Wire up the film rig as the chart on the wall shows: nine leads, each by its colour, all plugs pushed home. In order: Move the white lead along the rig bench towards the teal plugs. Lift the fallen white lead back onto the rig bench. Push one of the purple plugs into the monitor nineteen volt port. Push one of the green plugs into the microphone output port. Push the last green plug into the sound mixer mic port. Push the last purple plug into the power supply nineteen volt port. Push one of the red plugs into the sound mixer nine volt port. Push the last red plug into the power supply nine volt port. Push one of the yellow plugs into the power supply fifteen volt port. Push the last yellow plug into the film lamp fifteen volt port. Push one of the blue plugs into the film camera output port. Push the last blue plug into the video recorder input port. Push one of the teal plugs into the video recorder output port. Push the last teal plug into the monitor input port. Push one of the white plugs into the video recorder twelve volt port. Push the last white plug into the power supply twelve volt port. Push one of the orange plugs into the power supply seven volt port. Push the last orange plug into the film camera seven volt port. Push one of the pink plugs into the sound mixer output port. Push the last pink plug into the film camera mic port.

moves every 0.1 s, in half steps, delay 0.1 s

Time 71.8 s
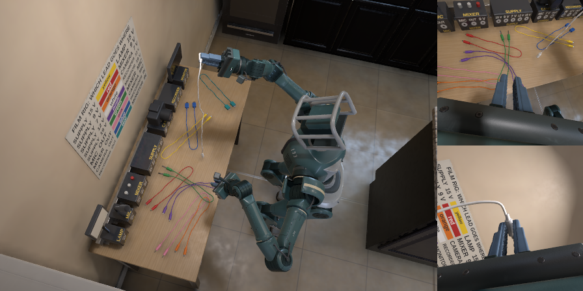C563 R489731456405470495530405502011e568802504 L502846382451576541564500577011e565832299

R500584544499510477500
R503578556498512474500
R508574566497514476500
R511570569497514476500
R511570569498512474500
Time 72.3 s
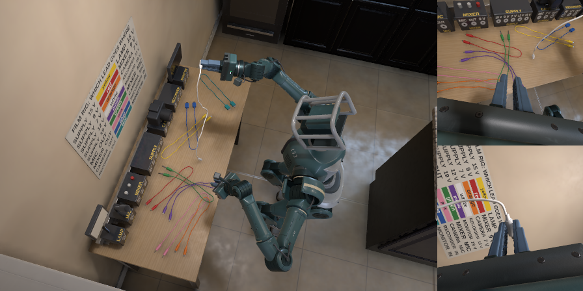C563 R489753469401490505510401501011e568810515 L502846382451576541564500577011e565832299

R512570567496512473500
R512570567495514475500
R513570569495514475500
R515568570493514477500
R516566568488512477500
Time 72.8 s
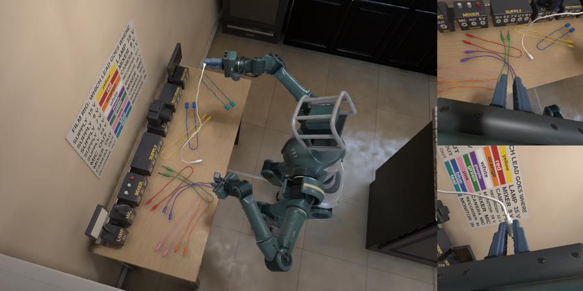C563 R492772487402513516488401504011e573816526 L502846382451576541564500577011e565832299

R516566568487512477500
R519566569484510478500
R519566569484510478500
R519564569482512479500
R520564568482512479500
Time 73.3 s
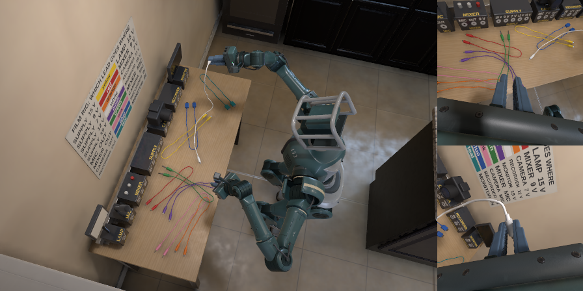C563 R496788504408533523471406517011e579823536 L502846382451576541564500577011e565832299

R522564568482512479500
R522564568482512479500
R523564564480514479500
R524564556477516480500
R525558540474520483500
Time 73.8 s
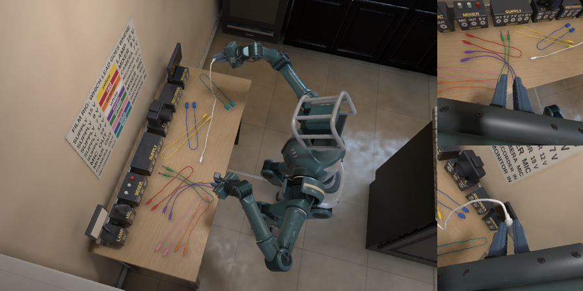C563 R503807524421555525455419538011e586830543 L502846382451576541564500577011e565832299

R524550523473522487500
R523540506473524491500
R522534497473526493500
R521532492475528494500e508492502
R522532490475528492500e522484509
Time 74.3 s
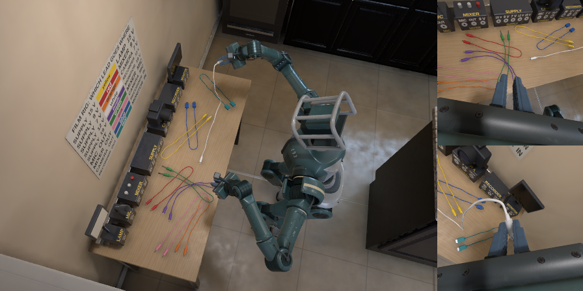C563 R509819529433570524458437565011e589835546 L502846382451576541564500577011e565832299

R522532490475528494500e526480511
R522532490473526493500e520488509
R522532490473526493500e520492509
R522532490473526493500e518496508
R522532490475528494500e516500507
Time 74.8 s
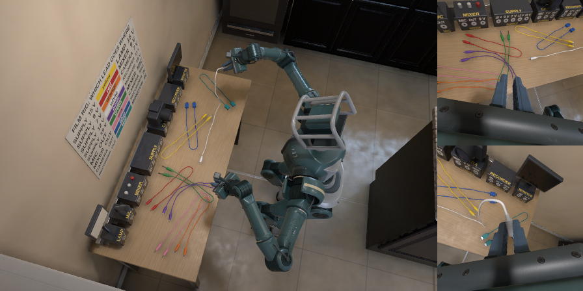C563 R515828526443579523474457586011e594831548 L502846382451576541564500577011e565832299

R520532490475528494500e515494505
R520530490475526494500
R521530488475526494500
R518534485475528494500
R515534480477530494500
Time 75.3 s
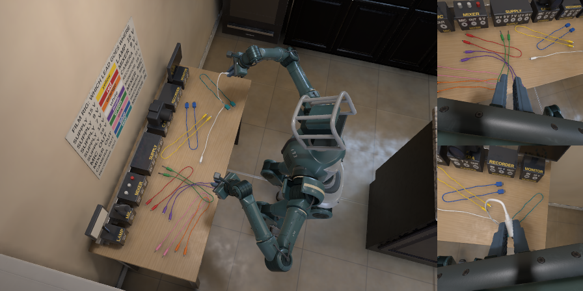C563 R520835524452586517493477597011e598831550 L502846382451576541564500577011e565832299

R511534472478532495500
R507536466480532496500
R502538463483534494500e491494495
R500538460485534495500e491490495
R499536458487534496500e484496493
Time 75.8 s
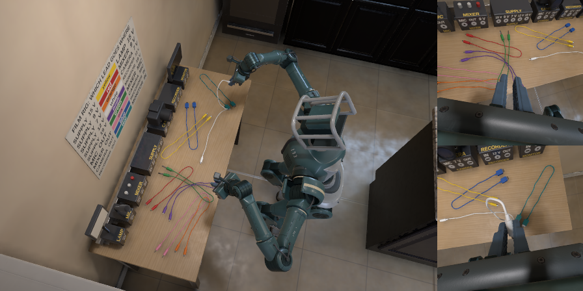C563 R523845517460591512521497598011e596833549 L502846382451576541564500577011e565832300

R500540456485534495500
R499540458485536495500
R499538458484536497500
R499538458484534497500
R499538458485534495500
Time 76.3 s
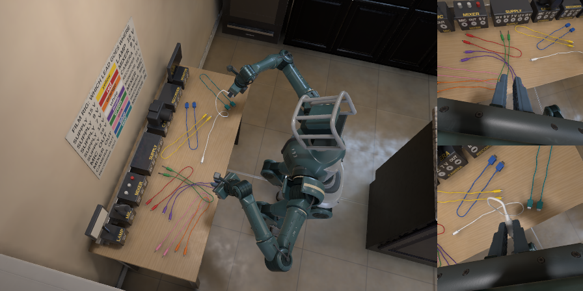C563 R523855506468594511551507586011e591834547 L502846382451576541564500577011e565832299

R499538458487536496500
R498540455487536496500
R495544452487534496500
R491548449487534496500
R486554445487536496500
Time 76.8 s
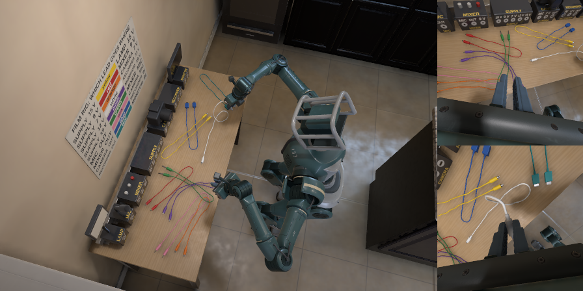C563 R523865494475597508576514564011e583837542 L502846382451576541564500577011e565832299

R481560441489536494500
R478562438492536493500
R479558443492534493500
R486538464494520498500
R495514488
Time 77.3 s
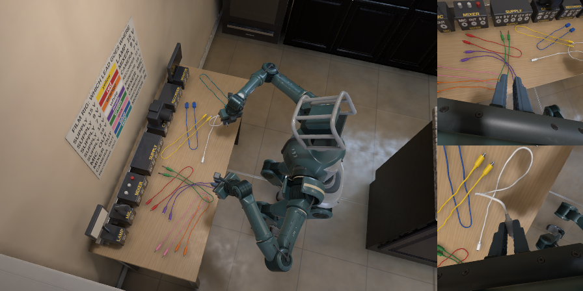C563 R518882478484599506594514532011e572843533 L502846382451576541564500577011e565832299

R503500499500500500500
hold
hold
R489526475497514497500
R481552450493528496500
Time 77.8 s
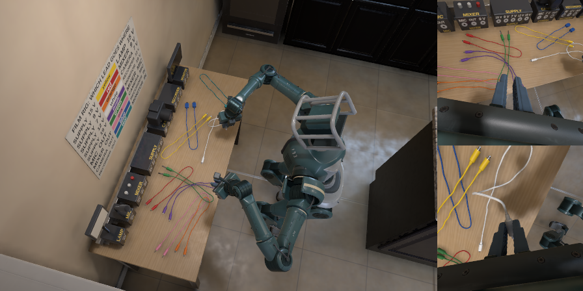C563 R518884476484599505595514529011e571844532 L502846382451576541564500577011e565832299

R476566438494534494500
R476564438494532494500e462526448
R477564442494526494500
R478562446493520496500
R479554455495514496500
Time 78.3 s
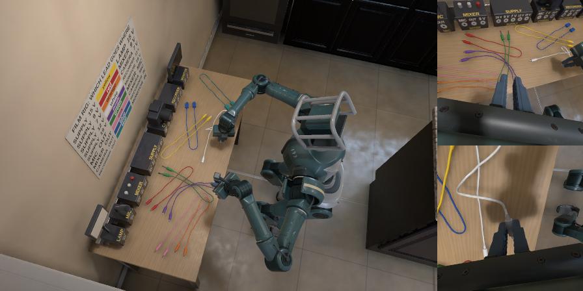C563 R512899461491600503600509502011e561851520 L502846382451576541564500577011e565832300

R483546463497508495500
R486536472
R490526480499502497500
R495514490
hold
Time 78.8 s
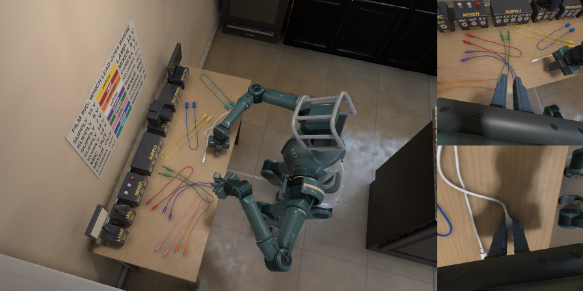C563 R508911452495600502600505495011e557857510 L502846382451576541564500577011e565832300

R499504497
hold
hold
hold
hold
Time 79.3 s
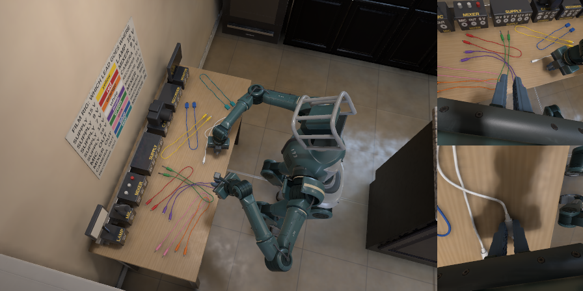C563 R508911452495600501600505494011e557857510 L503846382451576541564500577011e565832300

hold
hold
hold
R501504498500502500500
R494508494500506500500
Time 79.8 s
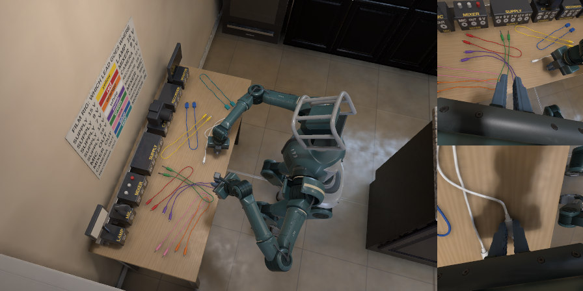C563 R508911452495600501600505494011e557857510 L503846382451576541564500577011e565832300

R487510487500510500500
R484512484500512500500
R486514485497512501518
R491514489497508501500
hold
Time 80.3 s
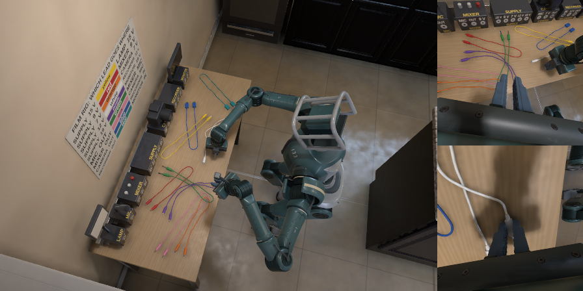C563 R505911449495600502599505486013e556857506 L503846382450576541564500577011e565832300

R501510496
R508508494
R508486494
R510460495
R504426506502492501500
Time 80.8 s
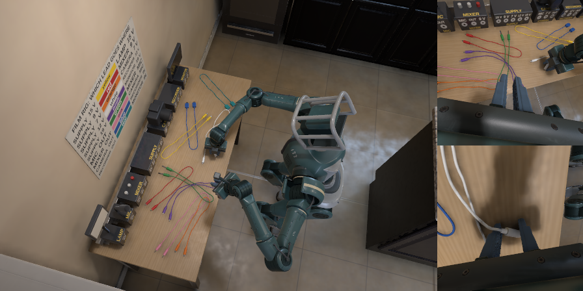C563 R504911449495600501599505484029e555857506 L502846382451576541564500577011e565832300

R508414515506484500500
R510426522510474501500
R510444526512468502500
R510458528513466500500
R510460528513466500500
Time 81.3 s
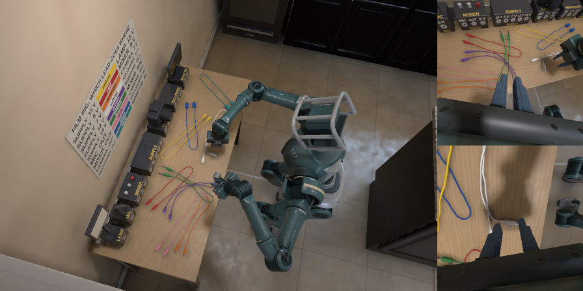C563 R506894452494600505600506499029e556847508 L502846382451576541564500577011e565832300

R510462528512466502500
R510462528512466502500e509462518
R510462528513466500500e513450519
R510462526513466500500e513454517
R510462528514466502500e517454518
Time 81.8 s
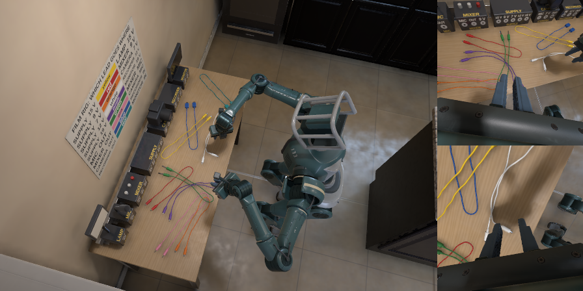C563 R509882460489598515594505534029e558837513 L502846382450576541564500577011e565831299

R510460528514466502500e519452519
R510462528512466502500e519460519
R510464526510466501500
R510470526510466503500
R511472525509464505500
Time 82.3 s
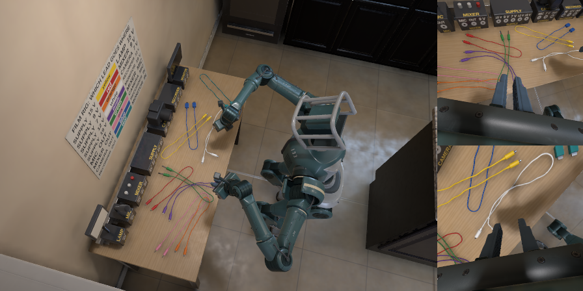C563 R512872468481596521579502562029e563827519 L502846382451576541564500577011e565832299

R510478522508464509500
R510480522506466508500
R510482522506466508500
R512482523506466508500
R512482521505466510500
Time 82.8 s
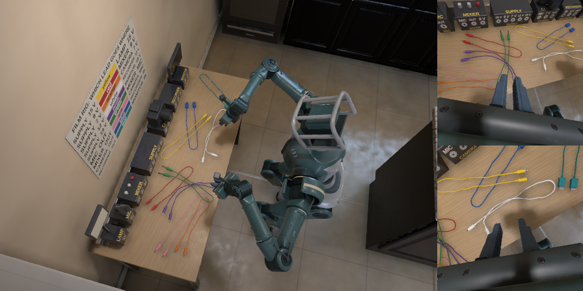C563 R514866474468593519555502584029e570825527 L502846382451576541564500577011e565832299

R512482521505466510500
R512482521504466508500
R510482520504466508500
R510486516504472506500
R507490511504478506500
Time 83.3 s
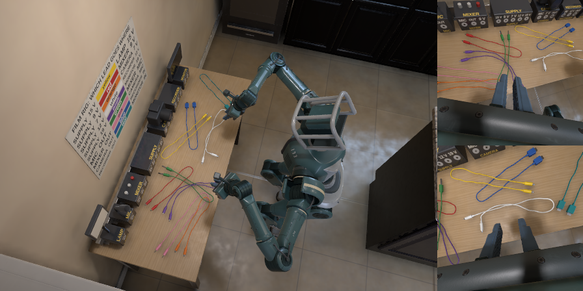C563 R517862479457589512528501596029e579826537 L502846382451576541564500577011e565832299

R504494506
hold
R500500500
hold
R499502497500498500535 L498502499
R491508482499490502500 L494512492500492500500
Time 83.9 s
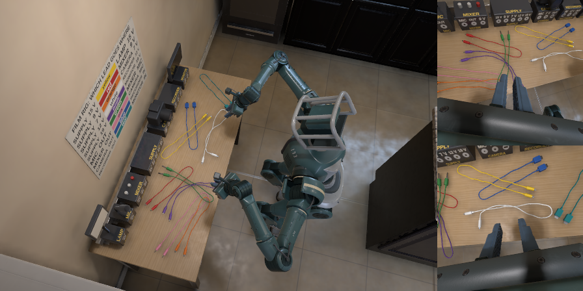C563 R519860481453588508516500599029e582827540 L502846382451576541564500577011e565832299

R485516463501480503500 L492526480499482497500
R478522446501470504500 L487538470499472497500
R472526436500464506500 L481546467499466497500
R472528432499462508500e473514481 L482550465499464496500
R472528430499462508500 L483550463497464495500
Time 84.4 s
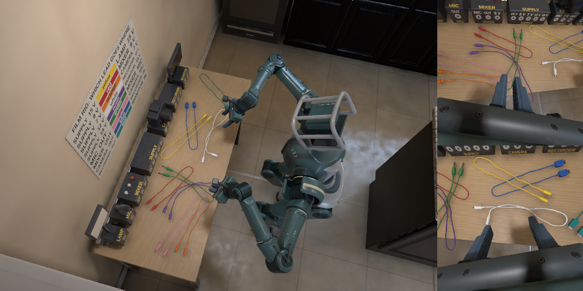C563 R515863472450586499499500600064e578830537 L500852377446577533552500585011e567834298

R472528432498462506500 L484544465497468497500
R472530432498462506500 L486538472499472497500
R472530430498462508500 L493524483501484498500
R474528431498462508500 L498508493500494500500
R474526431496462507500
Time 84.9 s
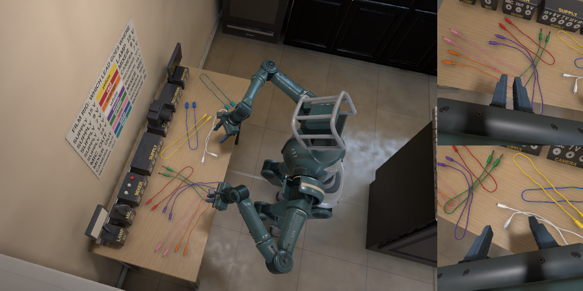C563 R507872452448583479461500592064e570835530 L496864369442580515525500597011e567837298

R474528432496462505500
R474530431496460505500
R476528431496460505500
R476528431494462504500
R476528431494462504500
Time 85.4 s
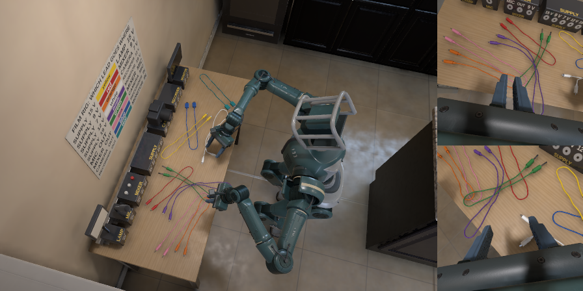C563 R500880433456579458431500573064e562843521 L496864369441580515525500597011e567837298

R478528432494462504500
R478528432494462506500
R478528432494462504500
R477528434494462504500
R477528434492462504500
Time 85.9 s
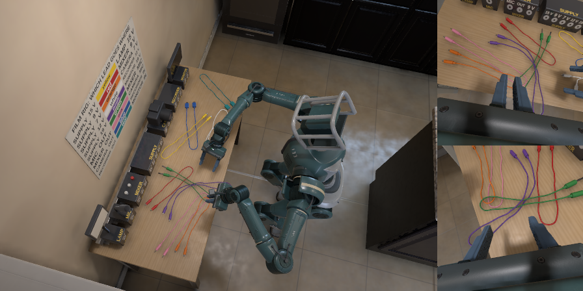C563 R495886417469576442412500548064e555852507 L496864369441580515525500597011e567837298

R479528434493462502500
R482526439495464503500
R483522448495470503500 L500500500
R490514472497482501500
R497504491
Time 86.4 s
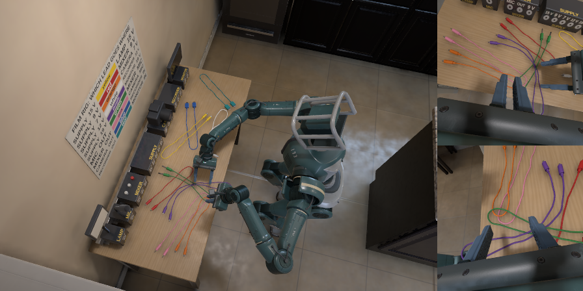C563 R489894399491571430401501514064e551859486 L496864369441580515525500597011e567837298

hold
hold
hold
B503504500
B508510500
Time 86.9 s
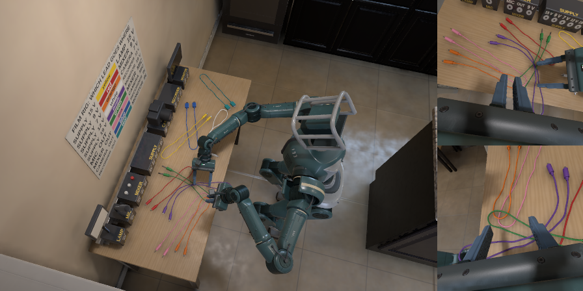C563 R489894397493571430401500511064e551859483 L496864369441580515525500597011e567836298

B514517500
B519523500
B523528500
B526532500
B528534500
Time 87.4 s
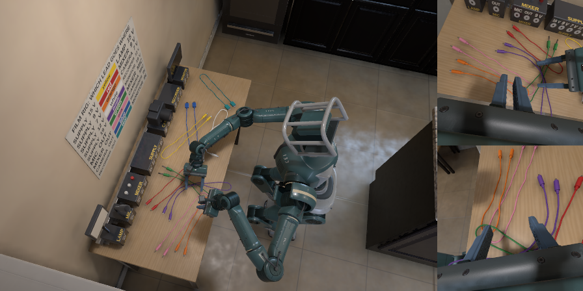C563 R479894390492571430401500511064e541859476 L487864362441580515525500597011e557837291

B529535500
B528534500
B526532500
R500500500 B523528500
B520524500
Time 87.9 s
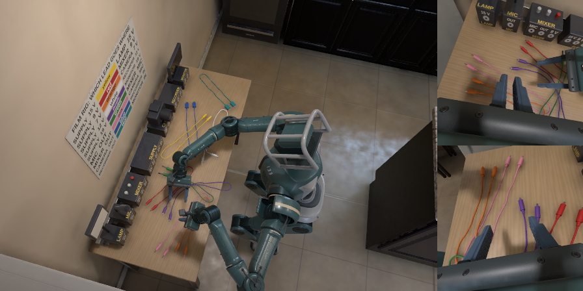C563 R458895375492571430401500511064e523859462 L466864346441580515525500597011e538837277

B515518500
B510511500
B504505500
hold
hold
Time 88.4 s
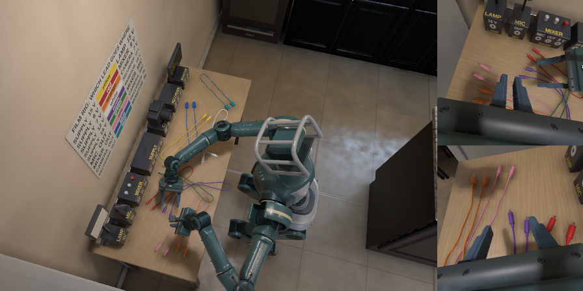C563 R451895370493571430401500511064e514859456 L458864341441580515525500597011e529837271

hold
hold
hold
R498516487500500500462
R498532474
R497546463
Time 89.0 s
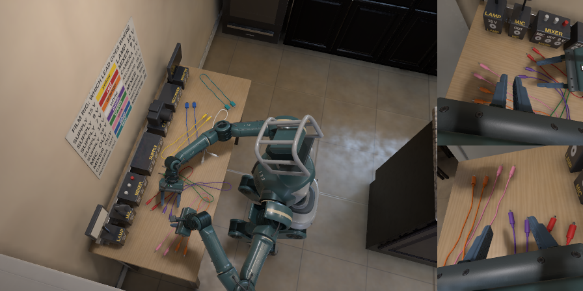C563 R451896369492571430401500511064e514860455 L459864341441580515525500597011e529837271

R497552463
R497552470
R497546476
R499536485
R499526491
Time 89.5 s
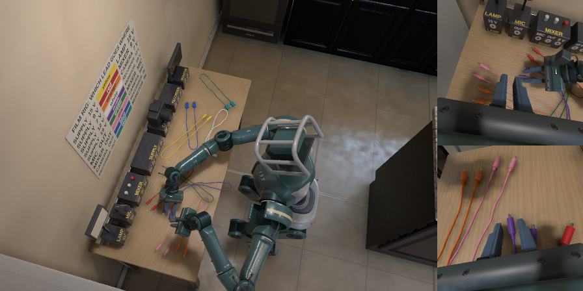C563 R450908361493571430401500511026e515864443 L459864341441580515525500597011e529836271

R498514499
hold
hold
hold
R499508497502500501473
R499502497
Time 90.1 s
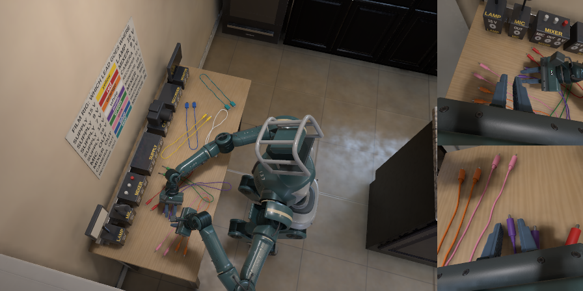C563 R450910360493570429401500511027e516865442 L459864341441579515525500597011e529836271

R497500497
R496496499
R500472500
R501442503500502500500
R506416515500506500500
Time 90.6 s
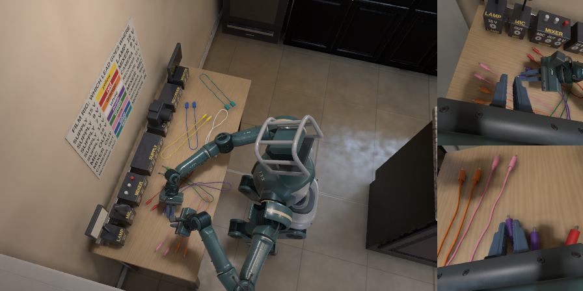C563 R450908360493571430401500511011e515864442 L459864341441580515525500597011e529837271

R513406532500508500500
R523410552500512500500
R531420565500516500500
R536436577498520499500
R537448588498522499500
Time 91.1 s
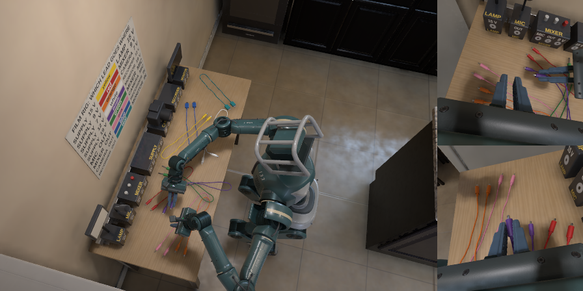C563 R454887368487571431402500519011e514854462 L459864341441580515525500597011e529837271

R538464597500524500500
R537472598500524500500
R536484602501526498500
R535490604501526498500
R535498606500526500500
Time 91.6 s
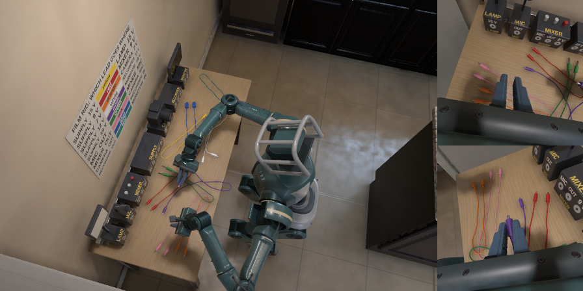C563 R464876395470571436409499542011e523849491 L459864341441580515525500597011e529837271

R532500607498526499500
R532502607499526497500
R532502607501526498500
R534504608500526500500
R534504608500526500500
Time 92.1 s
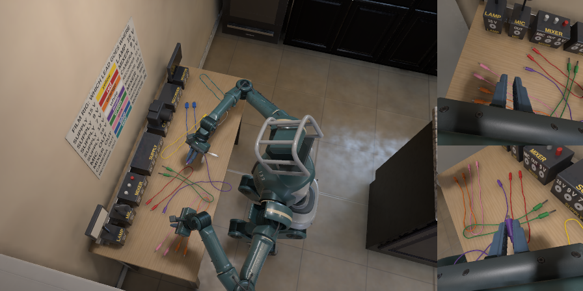C563 R473875423456571444422500562011e542849513 L459864341441580515525500597011e529837271

R533502605501526498500
R533502605503526499500e593490543
R534502608500526500500e601488537
R534502608500526500500
R534502608500526500500
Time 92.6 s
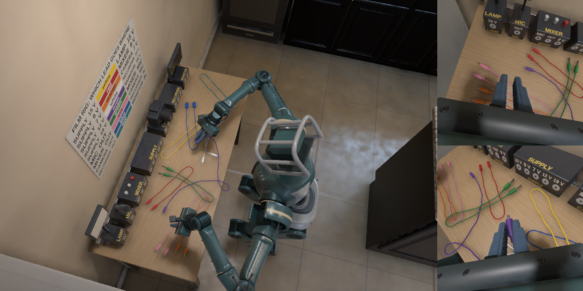C563 R482876451444570457439500579011e568847526 L459864341441580515525500597011e529837271

R535502606500526500500
R534500608500526500500
R536502609501526498500
R536502609501528498500
R534502608500528500500
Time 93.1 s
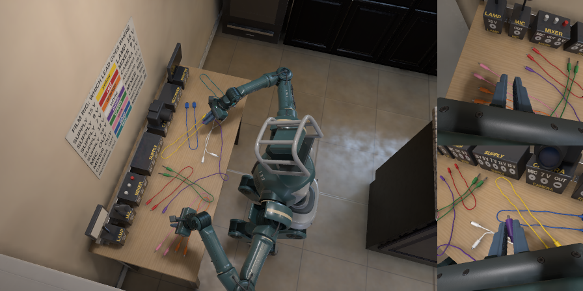C563 R490876477436570470458500591011e594846529 L459864341441580515525500597011e529837271

R532504609500526500500
R529506610500526500500
R520510612500526500500
R510514613500526500500
R497520613501526498500
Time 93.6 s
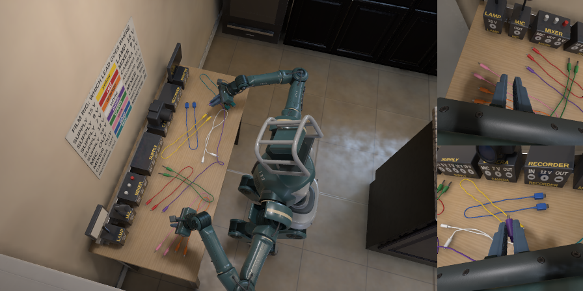C563 R499877506430570486481501598011e612843526 L459864341441580515525500597011e529837271

R489524610503524499500
R478528606502524501500
R470532604500522500500
R463534601500520500500
R457536600502520501500
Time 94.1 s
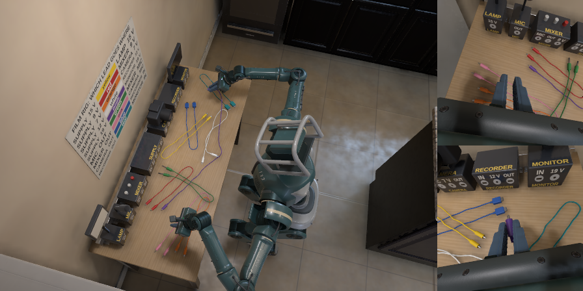C563 R496883535429571502503500600011e608844527 L459864341441580515525500597011e529836271

R453538594502520501500
R447540590500518500500e428518508
R442544582500516500500e418514505
R438546573502514501500e412522499
R442542548e424524494
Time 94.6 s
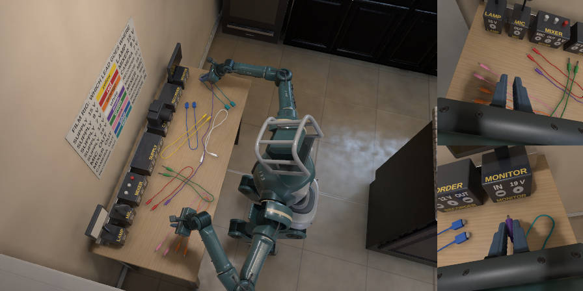C563 R484894561431571514520501598011e590848529 L459864341441580515525500597011e529836271

R453536527500504500500
R471518512
hold
hold
hold
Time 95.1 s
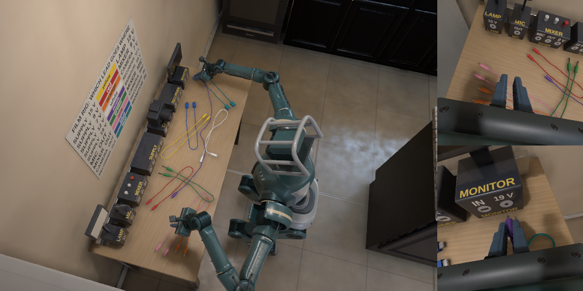C563 R473902570432571518525500597011e577853528 L459864341441580515525500597011e529837271

R491496501500502500500
R486490504500504500500
R482490505500504500500
R482494505
R484498505500502500500
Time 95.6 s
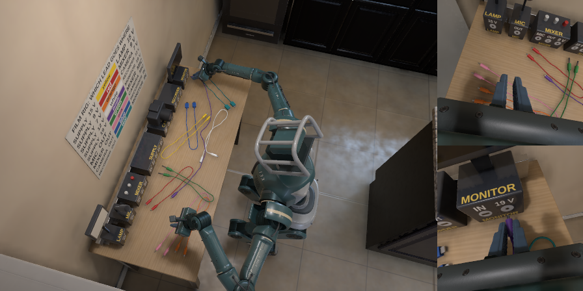C563 R470901571432571519527500596011e575852528 L459864341441580515525500597011e529837271

R486498504
R484498503
R482500505501500503500
R479500506
R472500508503500505500
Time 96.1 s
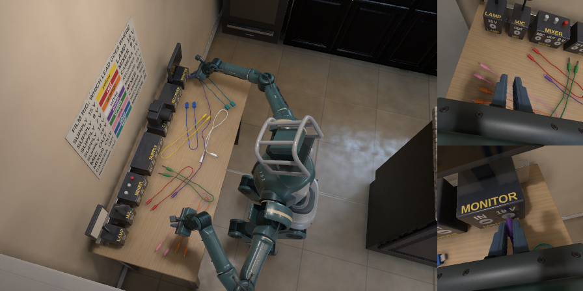C563 R467901572433571520528500596011e570853526 L459864341441579515525500597011e529837271

R472500508
hold
hold
R470500509
R465500510
R463500509503502509500
